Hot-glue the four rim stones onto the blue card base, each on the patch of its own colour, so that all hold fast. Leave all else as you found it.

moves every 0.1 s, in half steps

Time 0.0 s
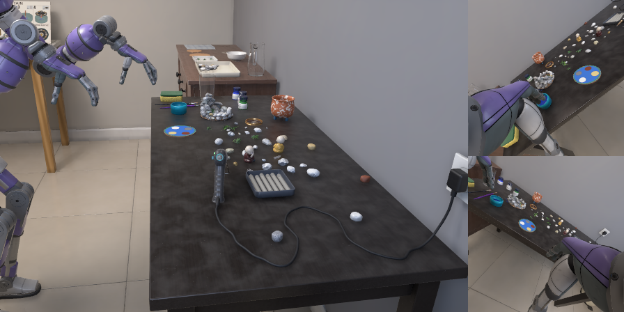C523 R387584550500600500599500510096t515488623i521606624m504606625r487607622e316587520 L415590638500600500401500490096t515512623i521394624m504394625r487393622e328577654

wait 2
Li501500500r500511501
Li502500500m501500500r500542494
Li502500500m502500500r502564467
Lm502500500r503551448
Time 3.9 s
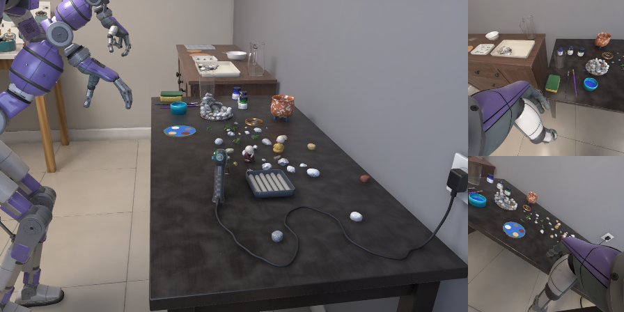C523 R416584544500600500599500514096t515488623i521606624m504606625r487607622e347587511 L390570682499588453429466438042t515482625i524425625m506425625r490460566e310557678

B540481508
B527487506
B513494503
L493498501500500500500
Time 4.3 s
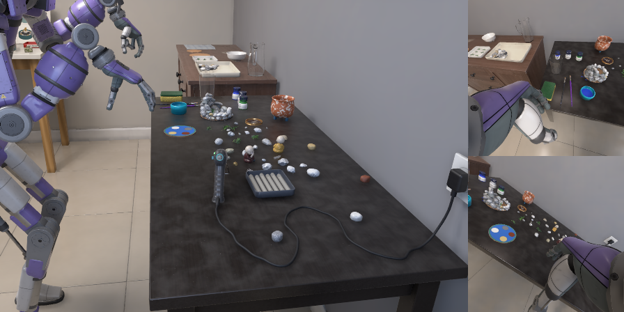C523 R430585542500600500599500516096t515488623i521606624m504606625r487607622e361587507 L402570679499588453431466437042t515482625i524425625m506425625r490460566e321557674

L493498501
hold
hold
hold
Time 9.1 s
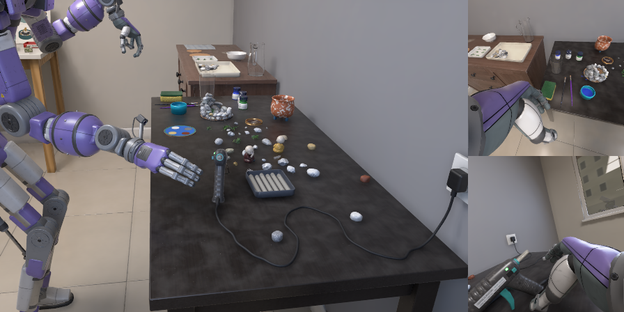C523 R479607478584553506530462413084t515497624i521596625m504597625r488597622e361588522 L401569679499588453430466437042t515482625i524425625m506425625r490460566e321557674

hold
R500500500
R511506501
R529514500500498500500e528494493
R548520501e545490488
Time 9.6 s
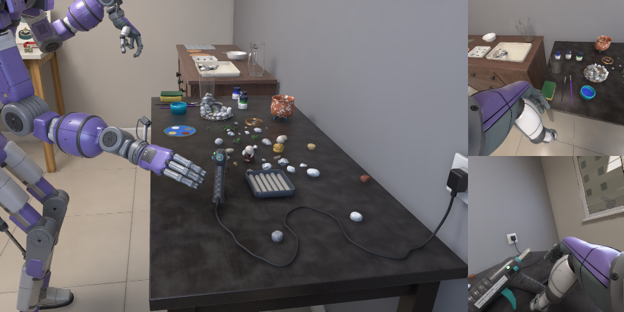C523 R483609478584553507531462413084t515497624i521596625m504597625r488597622e364588522 L401569679499588453430466437042t515482625i524425625m506425625r490460566e321557674

R558524503500496500500
R557524511
R550518521500498500500
R544514529
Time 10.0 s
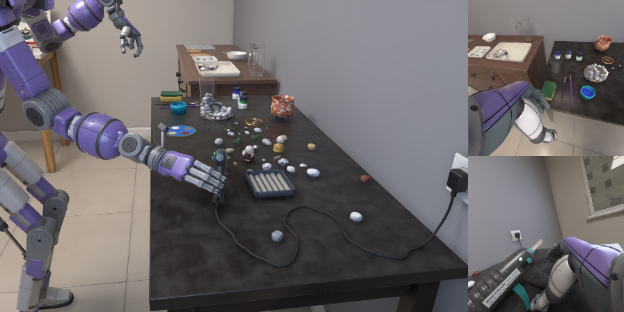C523 R494613481584553508533462414084t515497624i521596625m504597625r488597622e377584525 L401570679499588453430466437042t515482625i524425625m506425625r490460566e321557674

R543514531
R538514531
R536512532
R527508523e539472516
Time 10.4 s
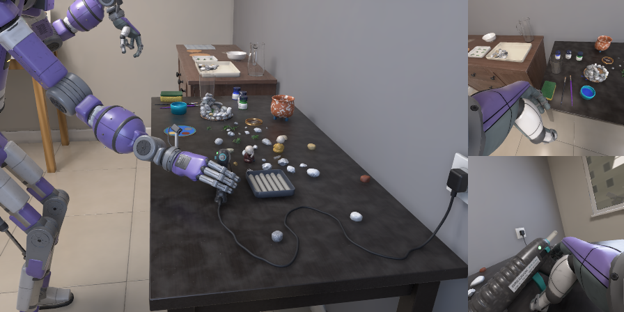C523 R502615488584553509533462414085t515497624i521596625m504597625r488597622e390575534 L401570679499588453430466437042t515482625i524425625m506425625r490460566e321557674

Re516488503
hold
hold
R500500500t500506500i500495500m500495500r500495500
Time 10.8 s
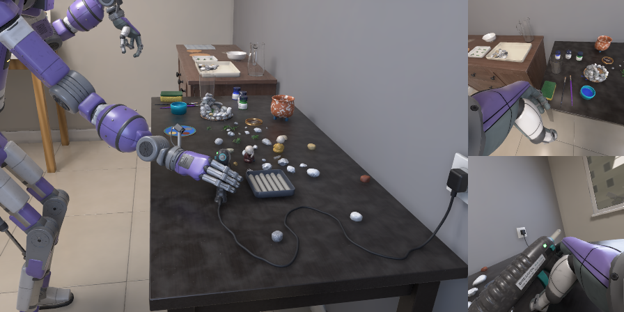C523 R503616488584553508533462414084t515497624i521596625m504596625r488597622e392574534 L401570679499588453430466437042t515482625i524425625m506425625r490460566e321557674

hold
Ri500495500m500495500r500495500
Rt499505500i500495500m500495500r500495500
Rt499505500i500495500m500495500r500495500
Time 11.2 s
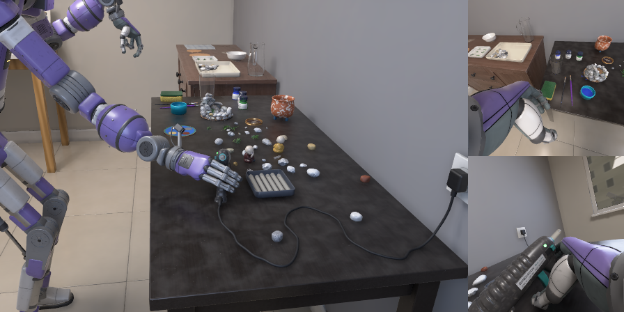C523 R503616488584553508533462414070t515505624i521589625m504590625r488590622e392574535 L401570679499588453430466437042t515482625i524425625m506425625r490460566e321557674

Rt500505500i500495500m500495500r500495500
Rt500505500i500495500m500495500r500495500
Rt500504500i500495500m500495500r500495500
Rt500504500i500495500m500495500r500495500
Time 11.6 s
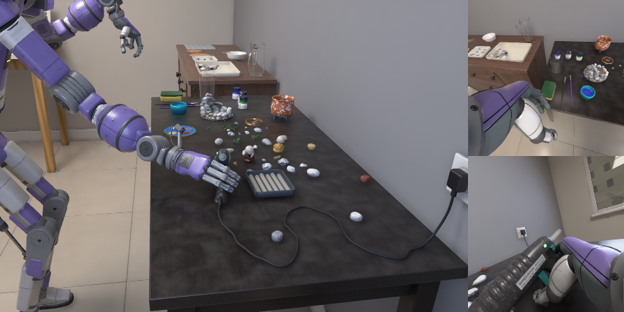C523 R503616488584553508533462414058t515510624i521583625m504583625r488583622e392574534 L401570679499588453430466437042t515482625i524425625m506425625r490460566e321557674

Rt500504500i500495500m500495500r500495500
Rt500504500i500495500m500495500r500495500
Rt500504500i500495500m500495500r500495500
Rt500504500i500495500m500495500r500495500
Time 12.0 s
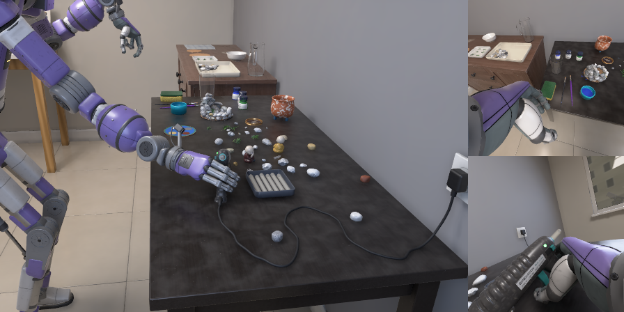C523 R503616488584553508533462414049t515514624i521578625m504578625r488578622e392574534 L401570679499588453430466437042t515482625i524425625m506425625r490460566e321557674

Rt500499500i500495500m500495500r500495500
Ri500495500m500495500r500495500
Ri500495500m500495500r500501500
Ri500495500m500495500r500501500
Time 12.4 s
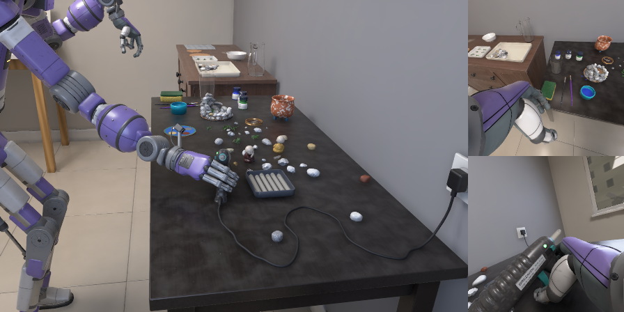C523 R503616488584553508533462414044t515512624i521571625m504571625r488575622e392574534 L401570679499588453430466437042t515482625i524425625m506425625r490460566e321557674

Ri500495500m500495500
Ri500495500m500495500
Ri500495500m500495500
Ri500499500m500495500
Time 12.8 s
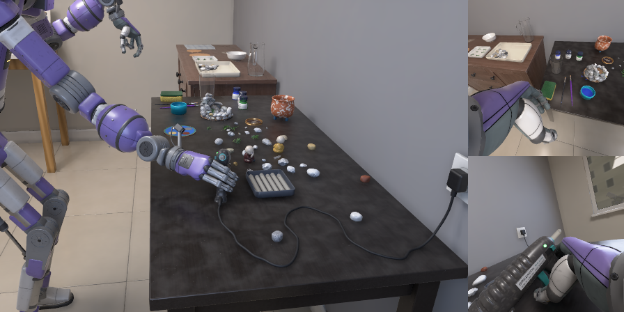C523 R503615488584553508533462414038t515512624i521565626m504565625r488576622e392574534 L401570679499588453430466437042t515482625i524425625m506425625r490460566e321557674

Ri500501500m500495500
Rm500495500
Rm500495500
Rt500507499i500497499m500500499r500499500
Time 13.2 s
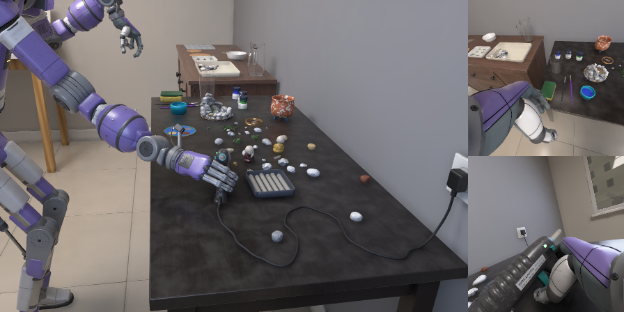C523 R503616488584553508533462414037t515512624i521567626m504560626r488576622e392574534 L401570679499588453430466437042t515482625i524425625m506425625r490460566e321557674

Rt500512499i500494499m500500499
Rt501514499i500493499m500499499r500498500
Rt501511499i500495499m500497499
Rt501511499i500494499m500495499r500498500
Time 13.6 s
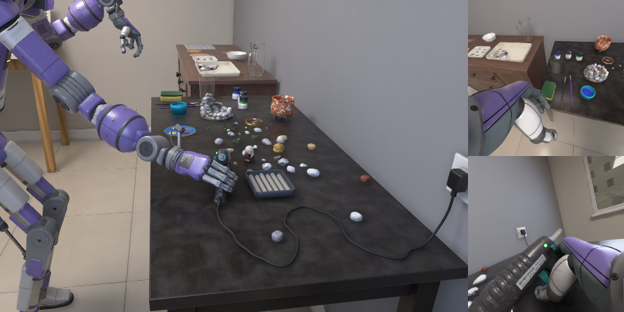C523 R503616488584553508533462414030t515517624i521563625m504560625r488574622e392574534 L401570679499588453430466437042t515482625i524425625m506425625r490460566e321557674

Rr500498499
Rt501511499m500497499
Rt501512499r500498500
Rr500499500
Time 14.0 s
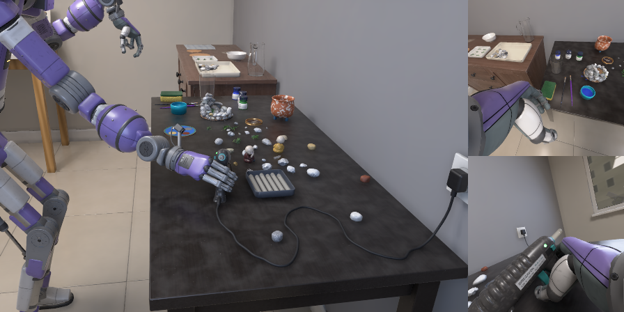C523 R503616488584553508533462414029t515517624i521562625m504559624r488573621e392574534 L401570679499588453430466437042t515482625i524425625m506425625r490460566e321557674

hold
hold
R501476498 L520506481504506497500
R500450500 L542512462508514497500
R499430517t501512499i499495499r500499500 L559514446511520496500
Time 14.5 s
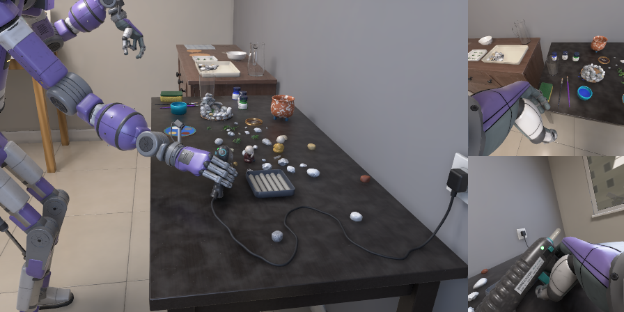C523 R503611488584553508533462414026t514519624i521562625m504558624r488573621e389576534 L405571676498590455427468439042t515482625i524425625m506425625r490460566e323557675

R494428541t502511498i499495498r500498500e454526503 L566516438511524494500
R490438568t502510498i500495498r500499500e457518517 L573520433512526493500
R488452583t503511498i500493499m500496500r500499500e463510531 L577522430513526491500
R488466578t502510498i500494499r500499500e473504534 L581522425513526491500
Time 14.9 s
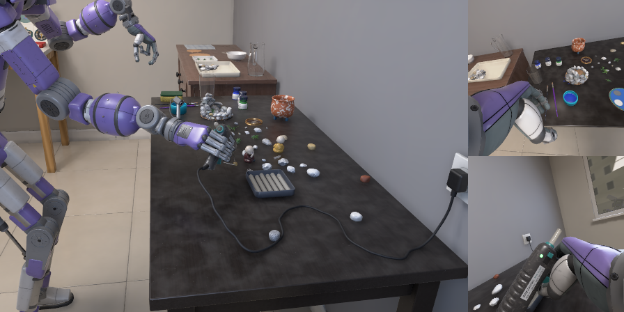C523 R501598500584553508533462413019t515524623i521558624m504556624r488572621e381579538 L420575662494593465416476451042t515482625i524425625m506425625r490460566e334556677

R492478556e481502522 L579522425513528491500
R495488529t501511498r500499500e491502509 L579520426513528491500
L579520426513526491500
Rr500499500 L579522425512526493500
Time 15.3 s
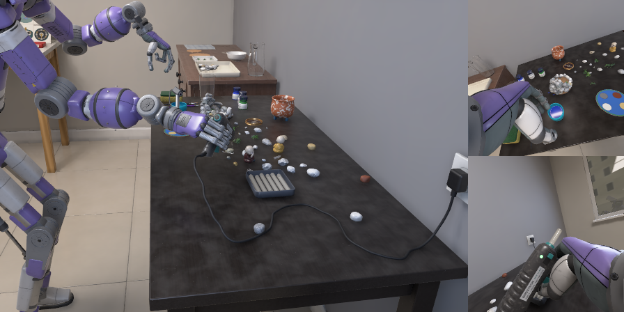C523 R500595508584553508532462413018t514523624i521556623m504554624r488570621e378580541 L436580648494597475407485467042t515482625i524425625m506425625r490460566e350559672

L579520425513528491500
L579522426513528491500
R500500500 L577522426515526492500
L577522426515526492500
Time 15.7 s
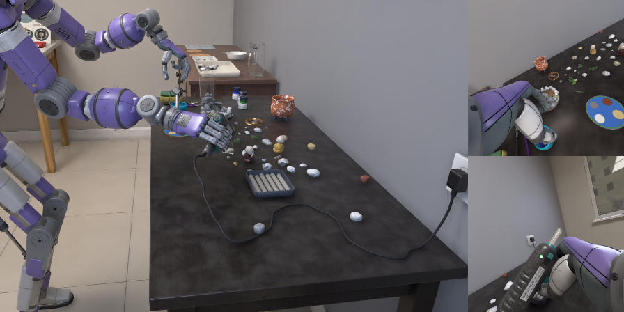C523 R500595508584553508532462414018t514523624i521556623m504554624r488570621e378580541 L453584633495599486402492484042t515482625i524425625m506425625r490460566e366562662

Rt503512498i500497500m500499499r500499500 L577522426513528491500
L572520430512526493500
L567520437511524494500
L559516446510520493500
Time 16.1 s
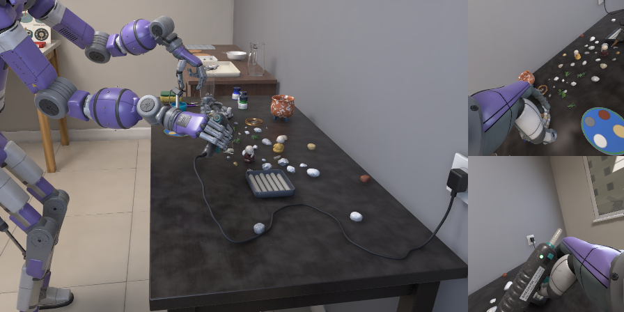C523 R500595508584553508532462414018t515523624i521558625m504554623r488569621e378580541 L468589618497600496400497503042t515482625i524425625m506425625r490460566e380561651

L544514457507516494500
L525508474504510495500
L509502491
hold
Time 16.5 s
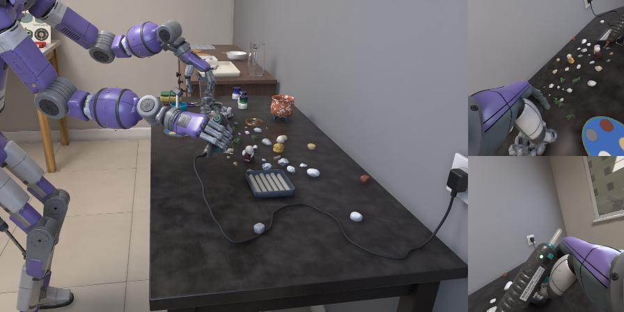C523 R500596508584553508533462414018t515523624i521558625m504554623r488569621e378580541 L475590613500600500401500511042t515482625i524425625m506425625r490460566e385560646

hold
hold
hold
B501499499
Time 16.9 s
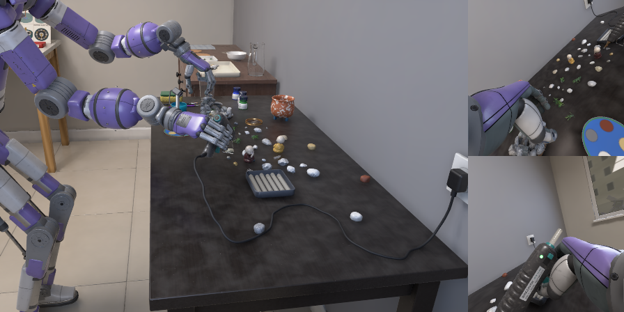C523 R500596508584553508533462414018t515523624i521558625m504554623r488569621e378580541 L475590613500600500401500511042t515482625i524425625m506425625r490460566e384560646

B505496498
B511492496
B517487494
B523483492
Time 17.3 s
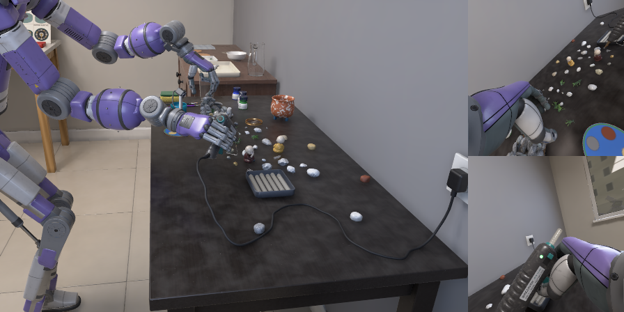C523 R503595504584553507532462413018t515523624i521558625m504554623r488569621e382580538 L479590609500600500401500512042t515482625i524425625m506425625r490460566e390560643

B529479490
B533475488
B538471487
B542468485
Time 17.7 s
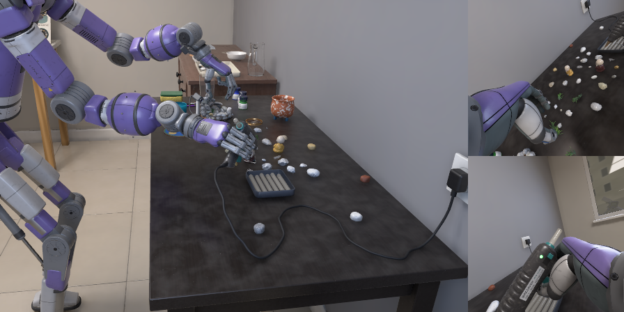C523 R516595490585553505529462412018t515523624i521558625m504554623r488569621e396580528 L495590596500600500401500515042t515482625i524425625m506425625r490460566e407560633

B546465484
B549463482
B551461482
B552460481
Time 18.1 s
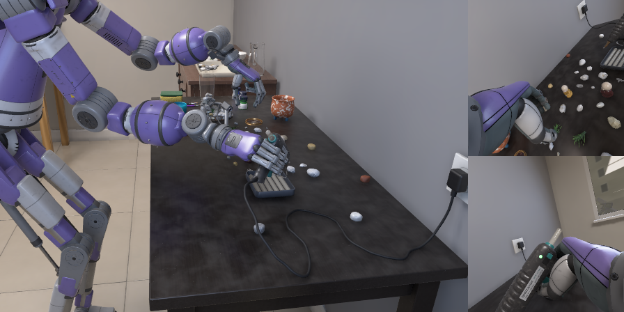C523 R534595469585553500524462411018t515523624i521558625m504554623r488569621e416580512 L519590575500600500402500520042t515482625i524425625m506425625r490460566e433560617

B552460481
B553460481
B552461482
L499500502 B552460482
